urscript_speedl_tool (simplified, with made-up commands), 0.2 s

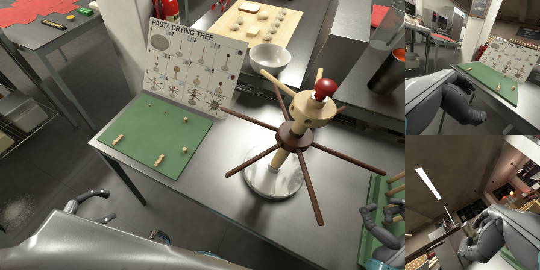R 416 464 150, -15 -6 99, 90 -42 12, 14, tips 18 26 107, 17 67 108, 6 43 74. L -270 573 168, 76 50 42, 49 -1 -87, 54, tips 15 -12 124, 21 -81 125, 4 -81 125. Base. Camera 635, 0 81 59, 100 0 0

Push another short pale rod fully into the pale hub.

right: speedl(in_tool([-0.095, 0.043, -0.087, -0.45, -0.16, 0.50]), a=5)
right: rq_move(217)
right: set_thumb([0.000, 0.000, 0.000])
right: set_index([0.000, 0.000, 0.000])
right: set_middle([0.000, 0.000, 0.000])
left: speedl(in_tool([0.000, 0.000, 0.000, 0.00, 0.00, 0.00]), a=5)
left: rq_move(112)
left: set_thumb([0.000, 0.000, 0.000])
left: set_index([0.000, 0.000, 0.000])
left: set_middle([0.000, 0.000, 0.000])
set_base([0.000, 0.000, 0.00])
